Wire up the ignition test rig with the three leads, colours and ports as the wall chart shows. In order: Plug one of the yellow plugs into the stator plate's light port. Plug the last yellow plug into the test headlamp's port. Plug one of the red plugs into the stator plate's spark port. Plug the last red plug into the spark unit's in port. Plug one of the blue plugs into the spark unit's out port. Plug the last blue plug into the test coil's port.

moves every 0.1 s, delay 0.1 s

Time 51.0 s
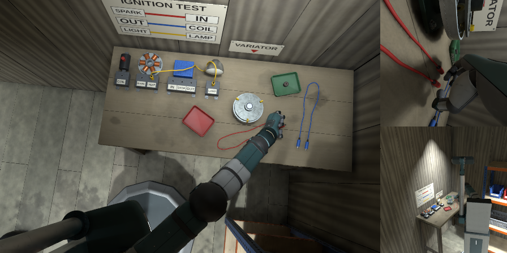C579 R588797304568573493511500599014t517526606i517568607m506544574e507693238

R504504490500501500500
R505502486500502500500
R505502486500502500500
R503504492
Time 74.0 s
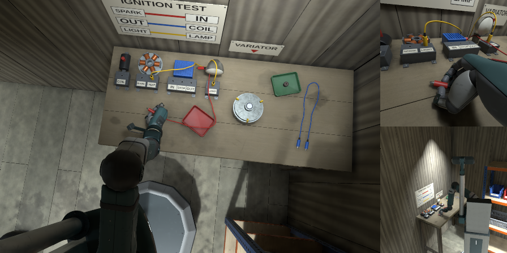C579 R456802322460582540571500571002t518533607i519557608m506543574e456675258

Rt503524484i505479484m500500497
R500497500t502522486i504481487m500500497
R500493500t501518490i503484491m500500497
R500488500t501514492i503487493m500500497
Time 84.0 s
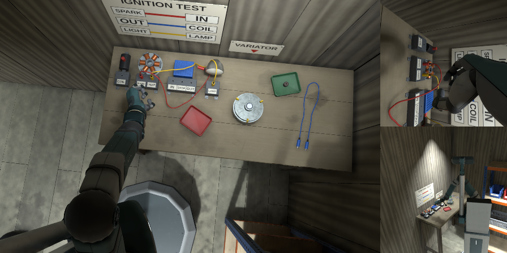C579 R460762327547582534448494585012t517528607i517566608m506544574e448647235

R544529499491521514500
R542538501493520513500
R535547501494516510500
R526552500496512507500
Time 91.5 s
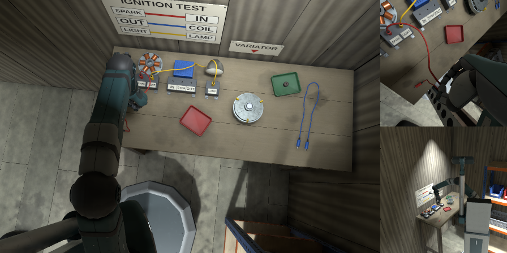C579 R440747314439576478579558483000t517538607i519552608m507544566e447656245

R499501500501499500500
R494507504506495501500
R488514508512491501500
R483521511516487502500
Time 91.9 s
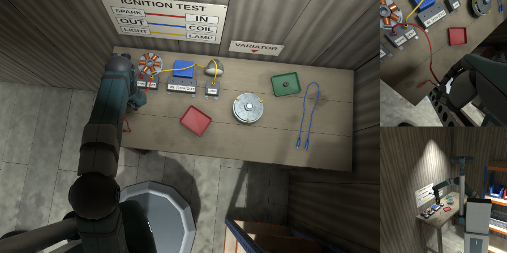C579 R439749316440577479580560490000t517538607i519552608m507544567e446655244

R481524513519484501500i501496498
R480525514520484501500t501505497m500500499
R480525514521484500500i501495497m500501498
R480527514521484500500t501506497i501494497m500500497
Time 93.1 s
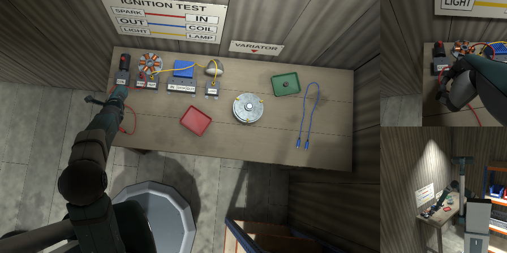C579 R417786335449585515555519581000t517538607i519551608m507545563e437663250

R493520507514493497500
R496511504508497498500t501506497i501495497
hold
R500500500501500500500t501504498i501497498m500500501
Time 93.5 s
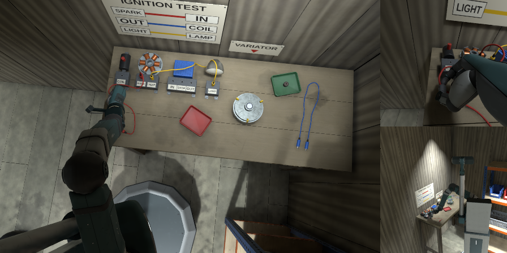C579 R415793338451584525548503587000t517538607i519551608m507545563e435672256

Rm500500502
Rm499500503
hold
Ri500497498
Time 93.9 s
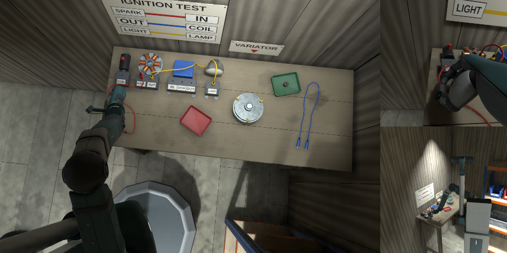C579 R415793338451583525548502587000t518538607i520552608m506544566e435673256

Rt500500499i499501499m500499503
Rt500494500i499509500m500501503
Rt500490501i498513500m500499506
Rt500490501i499512500m500500505
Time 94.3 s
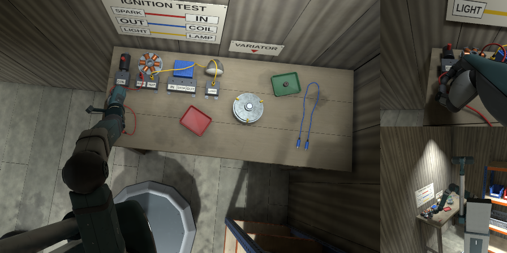C579 R415793338451583525548502587000t518536607i519557608m506544569e435673256

Rm500499504
Rt500498499m500500502
hold
R500497499m500500501
R501486499
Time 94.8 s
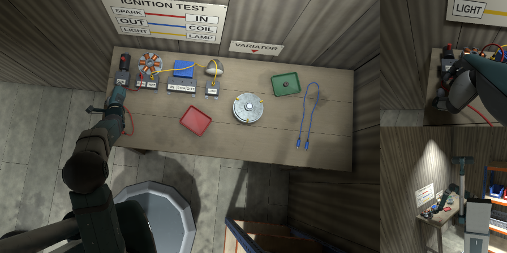C579 R415793338451583525548502587012t517528607i518566608m506544574e435673256

R502473497
R506468485500501500500
R510472472
R514483462501502500500
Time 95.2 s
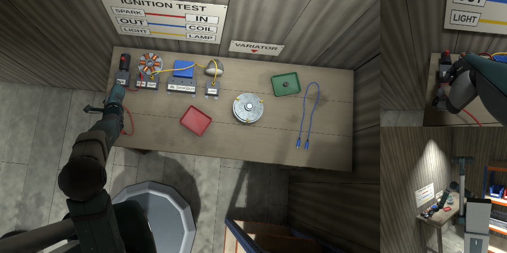C579 R416783335451583525549502587012t517528607i518566608m506543574e436665251

R516495457501502500500
R517501455500503500500
R517502454500503500500
R517503453501503500500
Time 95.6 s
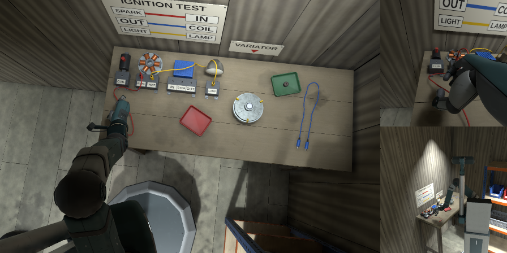C579 R423779318452583528552501586012t517528607i518566608m506543574e439656244

R517506455501503500500
R514518464500503500500
R510530474500502500500
R505532485
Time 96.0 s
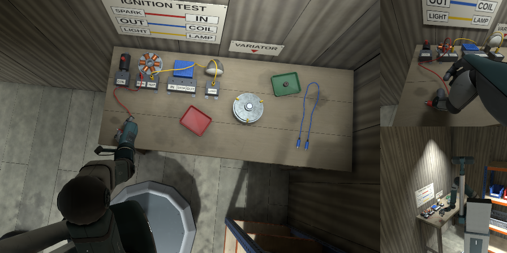C579 R430783300453582531556500583012t517528607i518566608m506543574e442654243

R502526494
R501515499
hold
hold
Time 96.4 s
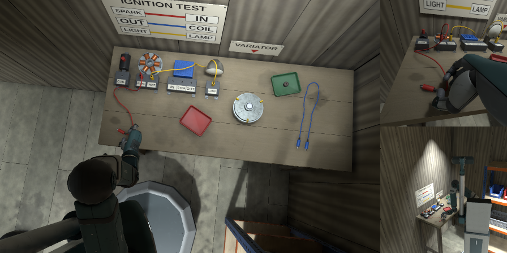C579 R431794296453583532556500583012t517528607i518566608m506543574e442664251

hold
R491504507500498500500
R482509513500496500500
R483513512500496500500
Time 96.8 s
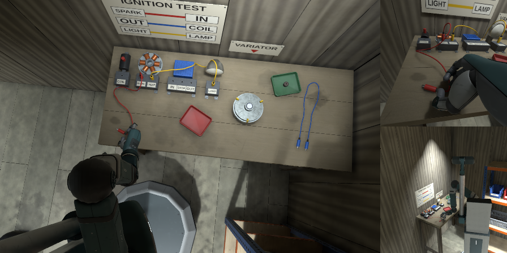C579 R429795298453583531555500584012t517528607i518566608m506543574e442665252

R490514508
R496514503
R498513500t500505500i500495500
R499507500500500500500
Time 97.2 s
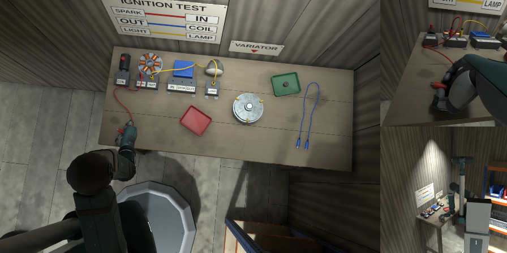C579 R425801301452582530552500585011t517528607i518566608m506543574e438671255

Ri500495500
Ri501495500
Ri501495500
Rt500502500i501495500
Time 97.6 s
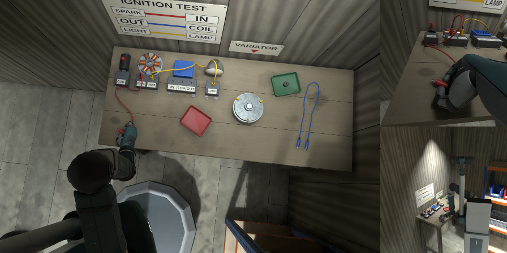C579 R425802301452582529552500585004t518533607i518560608m506543574e438672256

Rt500498500i499500500
Rt500508495i501492495m500500499
R500501499t502519489i504482488m500500497
Rt503522487i505480486
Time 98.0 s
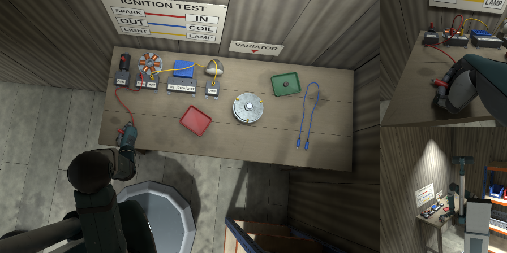C579 R425802301452582529552500585001t518534605i519557607m506543573e438672256

Rt502517491i504484490m500500497
R500497500t501513493i502487493m500500497
R500493500t501510495i502490495m500500497
R500488500m500500497
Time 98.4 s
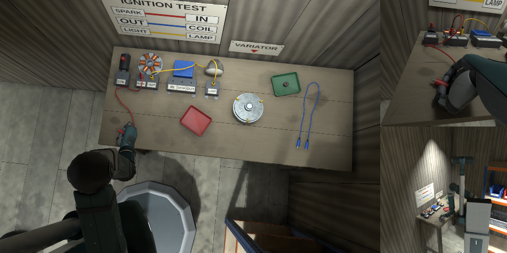C579 R425801301452582529552500585000t518535605i520556607m506543569e438672256

R500487500m500500497
R500491500
Rm500500497
R500499500
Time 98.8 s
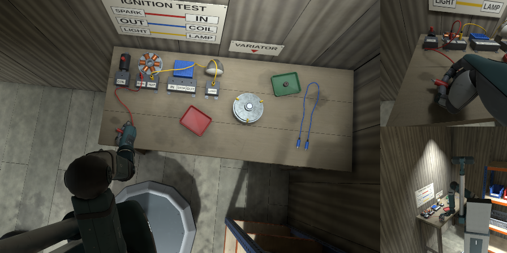C579 R425797301452582529552500585000t518535606i519556607m506544566e439668254

hold
R500497500m500501498
R501484500
R503468500501499498500
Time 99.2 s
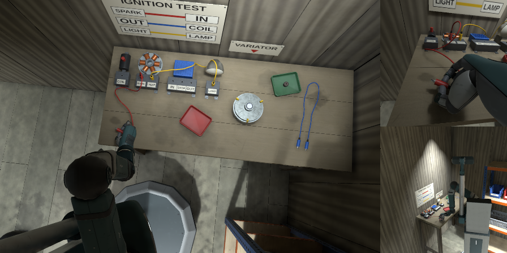C579 R425796301452583529552500585000t518535606i519556607m506544563e439667253

R508455501502498495500
R514450502502497493500
R522451505503495488500
R529455507505493484500
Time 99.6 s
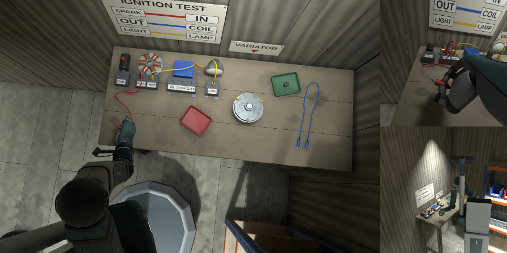C579 R430777302458585530549494587001t518535606i519556607m506545563e441652241

R536464509506491479500
R539472511505490476500t502512494i502488493
R540480514505490475500t502515492i502486491
R538487515504490474500t502517490i503484489
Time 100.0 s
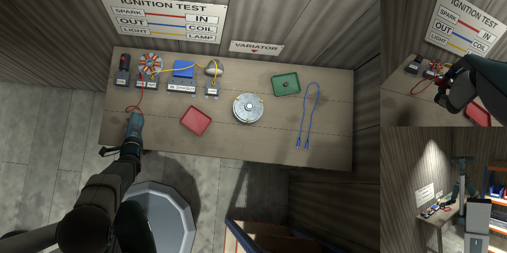C579 R446763306482593533532474591001t518535606i519556607m506545563e447642228

R535492517504489474500t503519488i504482487
R532494519503489473500t504522486i504480485
R529496521502489474500t504523484i505478483
R525497523502489474500t503523485
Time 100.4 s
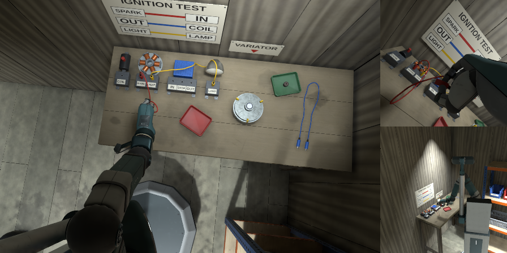C579 R461760314512592537504462592000t518535605i519556607m506545563e451642228

R522498525502489474500
R520499527502488474500t503525484i505477483
R517500529502488474500
R514501531502489474500
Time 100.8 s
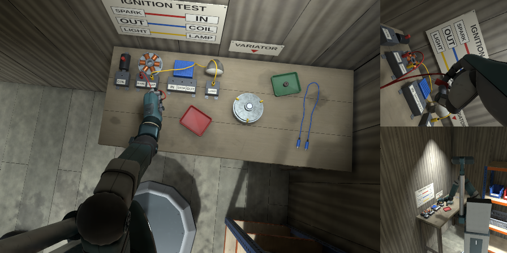C579 R471759325539581544474464590000t518536605i519556607m506545563e454647234

R512502532501489474500
R511503534501489473500
R510507535501489473500
R508512536501490474500
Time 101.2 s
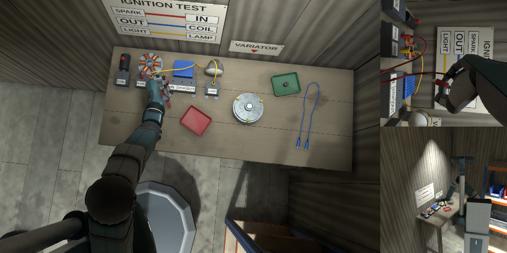C579 R477759340559561553448478583000t518536605i519556607m506545563e455654242

R506524534502491476500
R505535530502492479500
R502544518501495487500
R500545506500498495500
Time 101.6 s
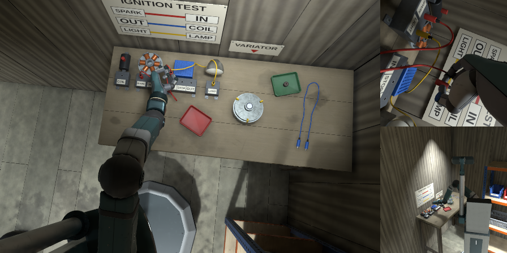C579 R480770354569539562434496575000t518536605i519556607m506545563e457669254

R498535500
R498522499t503522486i504479485m500501499
R499510499t503518490i504482489m500501498
Rt502514493i503485492
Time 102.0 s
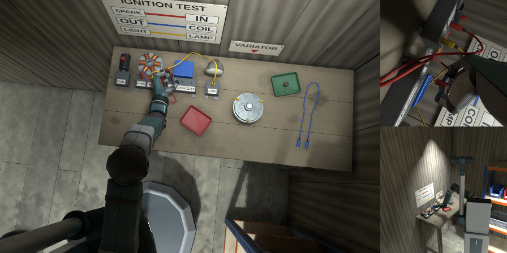C579 R480783355569538562434498575000t517536605i519556607m506545562e458681260

Rt501512494i502487493
Rm500500501
hold
hold
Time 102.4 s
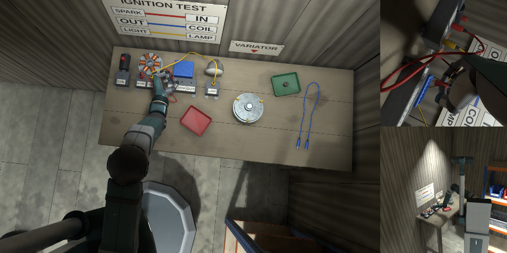C579 R480783355569538562434497575000t516535606i521556608m506545561e458682261

hold
hold
R500500501501501503500
R500499501502502506500
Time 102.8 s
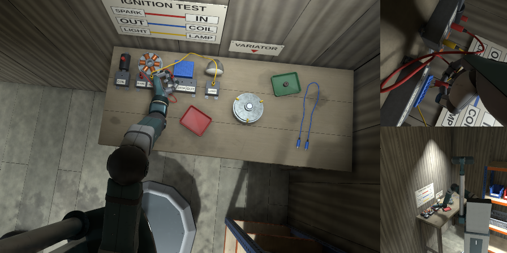C579 R480783355569538562434497575000t516535606i521556608m506546562e458682261

R500499501503503508500
R500500501503503509500
R501503502503503508500
R501506501502502506500
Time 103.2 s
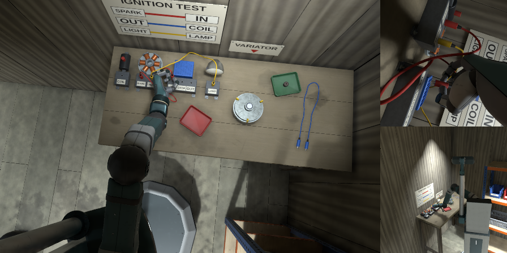C579 R480783355566544561438486577000t516535606i521556608m506546562e458682261

R500506500501501504500
hold
hold
hold
hold
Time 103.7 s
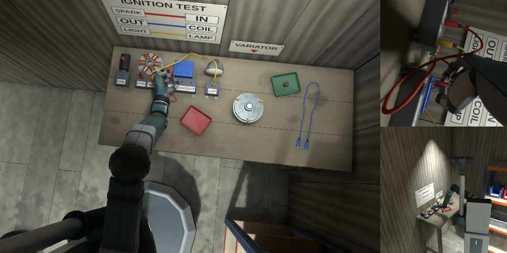C579 R480785355565546561440482578000t516535606i521556608m506546562e458684261

hold
R500501500
R500502500
R500504500
R500504500
R500503499
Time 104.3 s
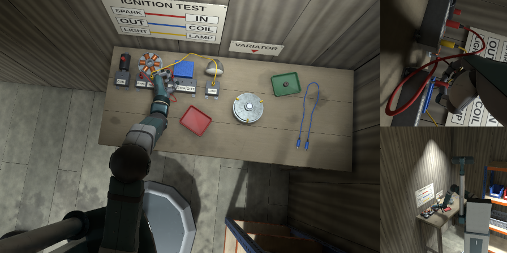C579 R480786356565546561440482578000t516535606i521556608m506546562e458685262

R500502498
R499501497
R499501496
Rt504515492i500485490m500500501
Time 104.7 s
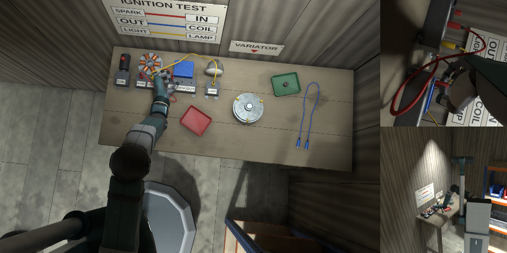C579 R480787355565546561440482578000t515535606i521556608m506546562e458685262

R500503498t504518490i501482488
Rt505520488i502480486
Rt506522486i504478484
Rt506525483i505477482
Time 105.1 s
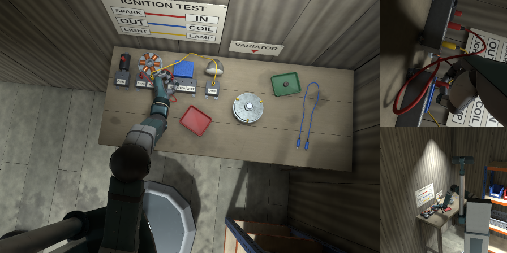C579 R480787354565546561440482578000t515536606i519556608m506546563e458686262

Rt506526482i505476481
Ri506476481
R500503499
R500505499
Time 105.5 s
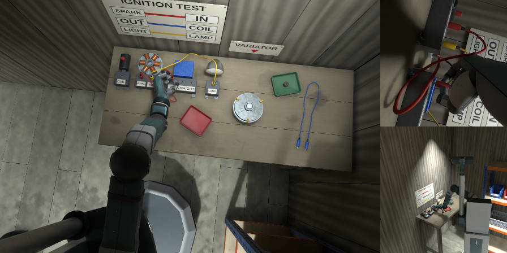C579 R480787354565546561440482578000t514536606i519556608m506546563e458686262

R500507499
R500508499
R501509499
R501511499
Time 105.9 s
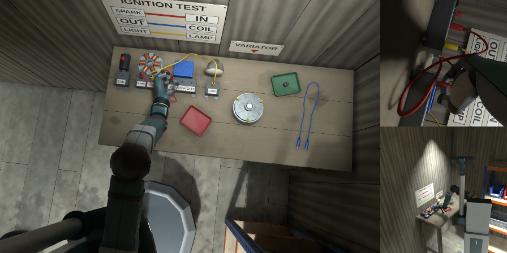C579 R480788354565545561440482578000t513537605i519556608m506546563e458687262

R501512499
R500513499
hold
R501511498
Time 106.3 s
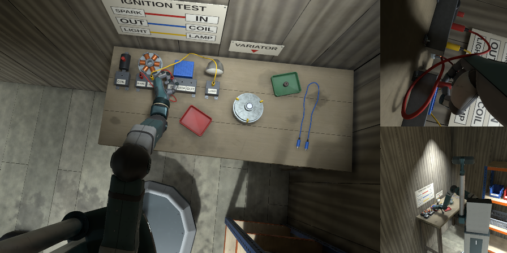C579 R479789355565545561440481578000t510538604i519556608m506546563e458688263

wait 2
R501512498
R501513498
R501513498
R501514498
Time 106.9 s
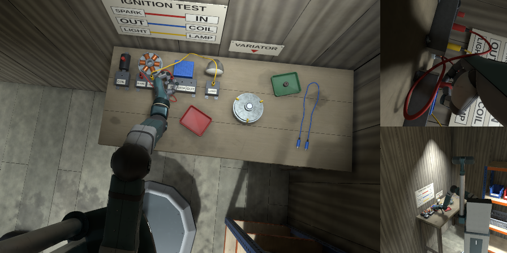C579 R479790355565545561440481578000t509538603i519556608m506546563e458689263

hold
Rt513522486
hold
hold
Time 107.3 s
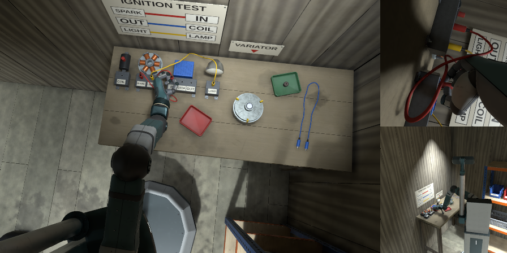C579 R479790355565545561440481578000t508539603i519556608m506546563e458689263

hold
R501506498
R501500498t510517490i504480487
R502499498t503506497i501492496
Rt499499500i500501500
R501500499t499497500i500502499
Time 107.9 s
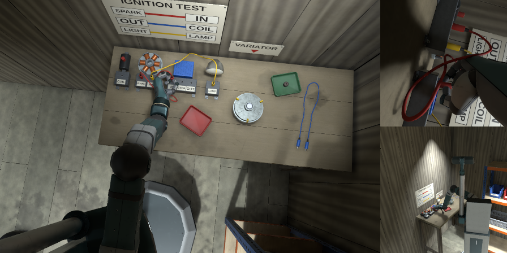C579 R479790354565546561440482578000t509538604i518556608m506546563e458688263

R501499500t499495500i500503499
Rt504490501i499508499m500499505
R500498500t507491502i499509499m500498507
Rt507496502i499506500m500498507
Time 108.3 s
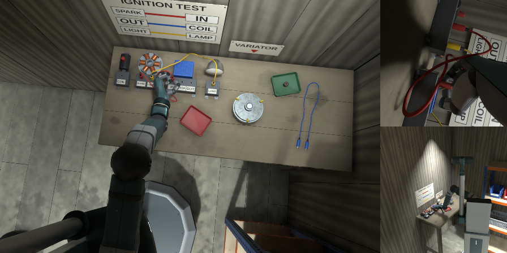C579 R480789354565546560440483578006t509532604i518562608m506545564e459687262

Rt505500501m500500506
Rt503501501i500500501m500500505
Ri500499500m500500503
Ri500498500m500500503
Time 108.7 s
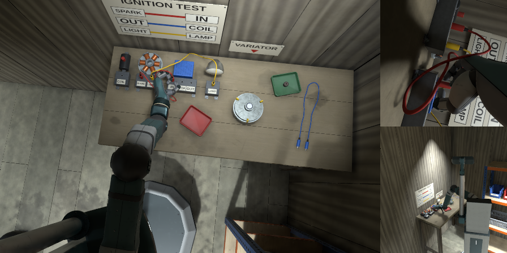C579 R480789354565546561440482578013t516528606i517568608m506543572e459687262

Ri500499500
Rm500501503
R501497502497499498500
R501493503494499497500
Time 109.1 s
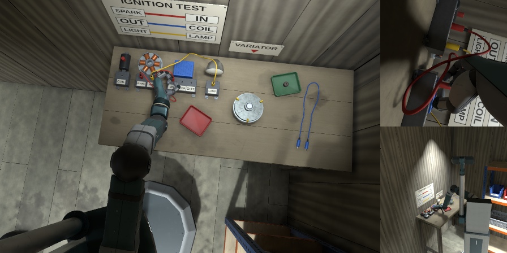C579 R480789354565546561440482578012t517528606i517566608m506543574e458687262

R500490503493498496500
R500490502493498496500
R500490503493498496500
R500491503493498497500m499500500
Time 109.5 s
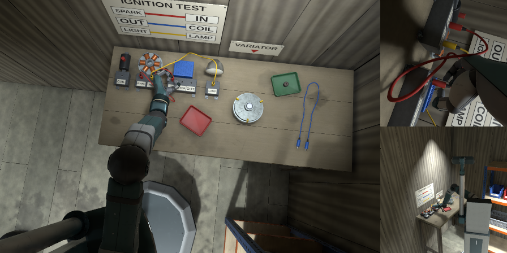C579 R480786355566547558437493577012t517528606i517566608m506544576e458682261

R500494502
Rm500500499
R500499500500500500500
Rt501505500i501495500
hold
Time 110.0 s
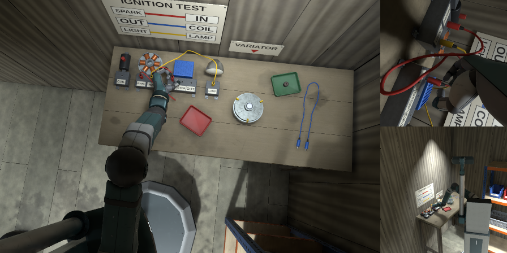C579 R480783356567549556436500577012t517528606i517566608m506543574e458679259

Ri500495500
Rt500502500i500495500
hold
Rt500502500
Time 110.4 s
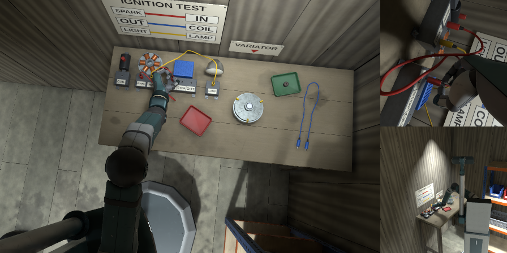C579 R480783356567549556436500577004t518533607i518560608m506543574e458679259

Rt500502500
Rt500503500
Rt500502498i501495498m500500499
Rt501507495i502490495m500500497
